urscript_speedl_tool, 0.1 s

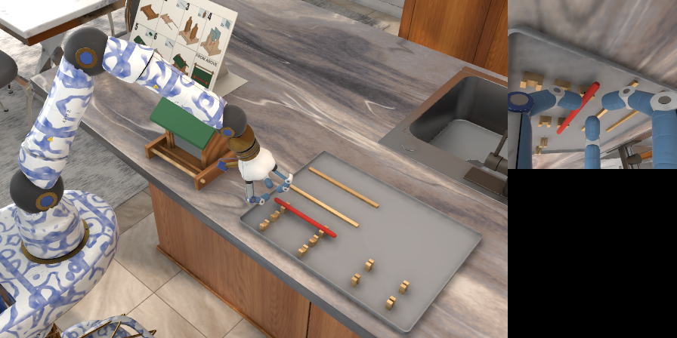R 45 966 985, 39 92 5, 64 -31 71, 26, tips 0 -22 132, 18 10 132, -17 10 132. Base. Camera 1941, 0 67 74, 100 0 0

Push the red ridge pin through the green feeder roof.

speedl(in_tool([0.000, -0.004, 0.006, -0.02, 0.01, 0.03]), a=5)
rq_move(207)
set_thumb([0.000, 0.000, 0.000])
set_index([0.000, 0.000, 0.000])
set_middle([0.000, 0.000, 0.000])
set_base([0.000, 0.000, 0.00])
